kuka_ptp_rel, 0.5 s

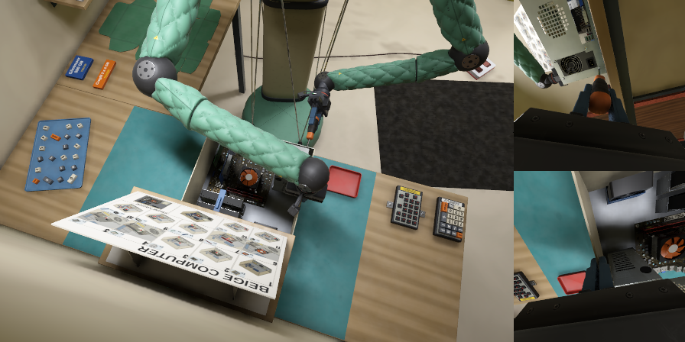R joints 67 22 -82 86 68 -87 77, 810 20 162, 0 0 -100, -24 -97 0, 3. L joints 32 42 -107 114 -73 -82 -7, 467 83 21, 97 -24 0, 12 48 -87, 29. Torso joints 916. Base. Camera 1102 -98 1138, -36 -3 -93, -5 100 -1

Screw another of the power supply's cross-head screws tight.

R: GRIP(0.0)
L: PTP_REL {A1 -3.98, A2 0.66, A3 4.85, A4 -0.11, A5 -1.53, A6 2.84, A7 58.60}
L: GRIP(0.1)
